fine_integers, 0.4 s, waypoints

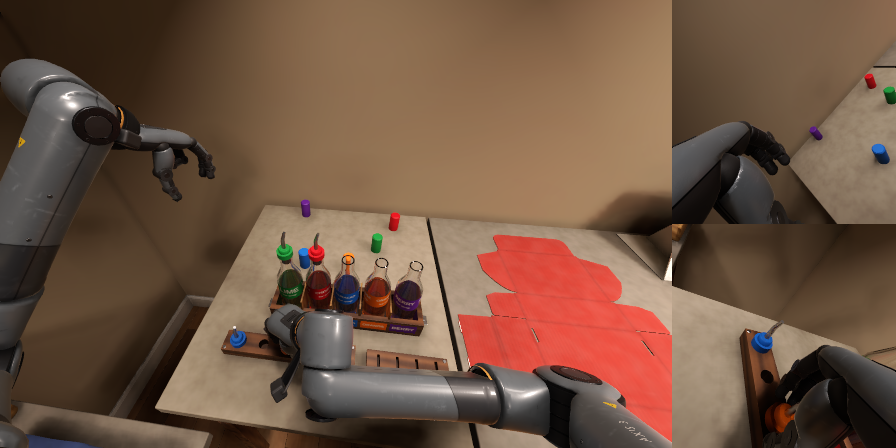R 363 147 44, 3 4 -100, 62 78 5, 38, tips 16 19 124, 26 74 125, 6 74 125, -13 40 66. L 539 357 319, 6 -1 -100, -97 25 -7, 64, tips 16 -6 123, 27 -87 125, 6 -87 125, -13 -40 66. Base. Head 8 41. Camera 133 11 599, 75 10 -66, 13 -99 0
36306,14673,4377,10226,29517,805,3798,1593,1949,12379,2599,7392,12477,560,7402,12477,-1308,3989,6637,53911,35689,31915,-19017,24442,-759,6419,1646,-642,12342,2723,-8699,12466,560,-8722,12500,-1314,-4047,6616,0,0,0,1311,7193

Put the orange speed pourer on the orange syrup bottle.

36290,14657,4177,10242,29523,789,1492,1693,2639,12395,2475,6645,12478,560,6558,12482,-1330,3998,6563,53937,35706,31877,-19019,24445,-758,6414,1641,-675,12342,2702,-8682,12466,560,-8741,12503,-1326,-4069,6619,3,0,0,1334,7198
